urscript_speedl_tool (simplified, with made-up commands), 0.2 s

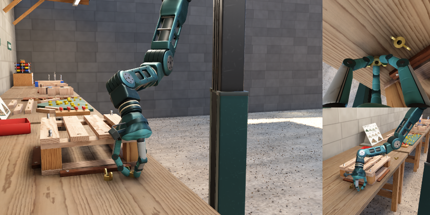R -76 289 901, 0 100 0, -55 0 84, 18, tips 0 -16 152, 16 9 152, -15 9 152. Base. Camera 306, 0 13 99, 100 0 0

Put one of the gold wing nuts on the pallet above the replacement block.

speedl(in_tool([0.001, -0.001, -0.077, 0.00, 0.00, 0.00]), a=5)
rq_move(250)
set_thumb([0.000, -0.001, 0.006])
set_index([0.000, 0.000, 0.000])
set_middle([0.000, 0.000, 0.000])
set_base([0.000, 0.000, 0.00])
